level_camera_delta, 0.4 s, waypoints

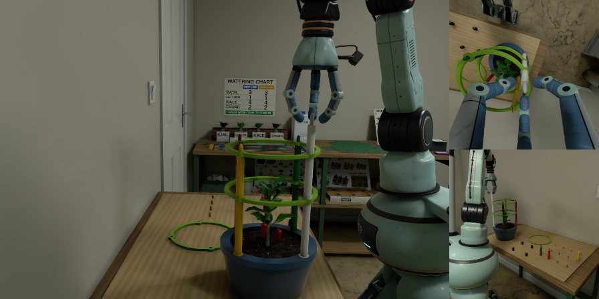R 177 71 763, -1 100 0, -27 -1 -96, 34, tips 0 -25 147, 22 13 147, -21 13 147. Base. Camera 1257, 0 19 98, 100 -2 0

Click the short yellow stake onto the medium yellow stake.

R489468572500500500499i500500500m500500500 B500500500
